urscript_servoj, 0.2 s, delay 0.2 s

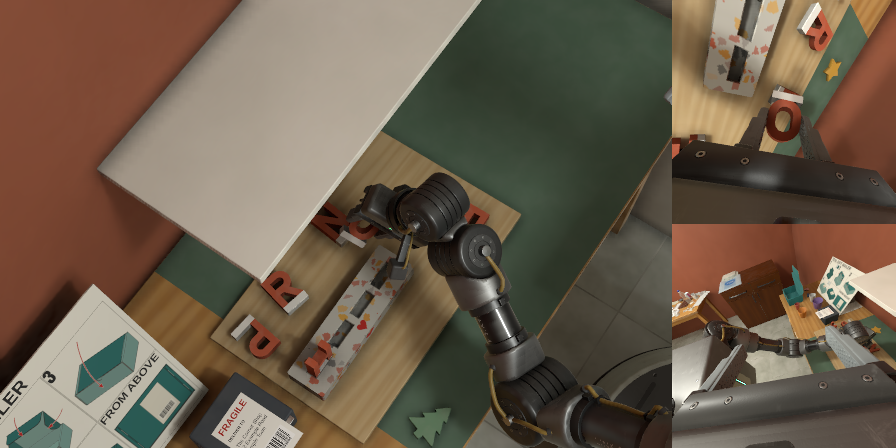R joints 111 28 -39 131 -65 16 -37, 320 8 590, 10 89 -44, 99 -14 -5, 110. L joints 39 3 -24 88 13 -96 -67, 691 174 122, 52 8 -85, 82 21 53, 43. Torso joints 747. Base. Camera 278 656 1634, 28 -28 -92, -80 -60 -6
servoj([1.9336, 0.4838, -0.6787, 2.2799, -1.1361, 0.2722, -0.6497]) # right
rq_move(0) # right
servoj([0.6801, 0.0479, -0.4257, 1.5344, 0.2340, -1.6679, -1.1705]) # left
rq_move(155) # left
set_torso([0.747])
set_base([0.000, 0.000, 0.0000])

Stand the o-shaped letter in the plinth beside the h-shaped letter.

servoj([0.5717, 0.0730, -0.2707, 1.7109, 0.4761, -1.6815, -1.0483]) # left
rq_move(185) # left
